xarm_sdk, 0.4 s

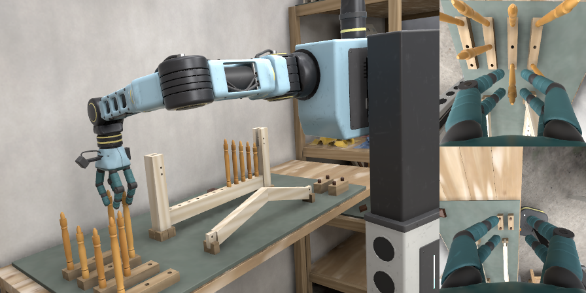R 372 -370 313, 0 0 -100, -97 -26 0, 43, tips 19 -30 131, 19 30 131, -19 30 131, -19 -30 131. L 300 574 193, 0 0 -100, 97 25 0, 25, tips 19 20 131, 19 -21 131, -19 -20 131, -19 20 131. Base. Camera -686 858 485, 84 -50 -18, -52 -85 -8
right.set_servo_cartesian([372.1, -369.6, 312.8, 179.9, -0.1, -75.2])
right.set_gripper_position(330)
right.move_thumb(18.6, -29.6, 131.2)
right.move_index(18.6, 29.9, 131.1)
right.move_middle(-18.6, 29.9, 131.1)
right.move_ring(-18.6, -29.9, 131.1)
left.set_servo_cartesian([300.1, 574.2, 193.1, 179.8, 0.0, 104.8])
left.set_gripper_position(190)
left.move_thumb(18.6, 20.3, 131.3)
left.move_index(18.6, -20.8, 131.3)
left.move_middle(-18.6, -20.2, 131.4)
left.move_ring(-18.6, 20.4, 131.4)
base.move(0.0, 0.0, 0.0)

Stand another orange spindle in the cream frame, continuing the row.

right.set_servo_cartesian([372.2, -369.6, 312.7, 179.9, -0.1, -75.2])
right.set_gripper_position(334)
right.move_thumb(18.6, -29.9, 131.2)
right.move_index(18.6, 30.5, 131.4)
right.move_middle(-18.6, 30.4, 131.4)
right.move_ring(-18.6, -30.4, 131.4)
left.set_servo_cartesian([300.5, 572.6, 191.8, 179.8, 0.0, 104.8])
left.set_gripper_position(115)
left.move_thumb(18.6, 15.3, 131.3)
left.move_index(18.6, -15.8, 131.3)
left.move_middle(-18.6, -14.2, 131.4)
left.move_ring(-18.6, 14.4, 131.4)
base.move(0.2, 0.0, 0.0)
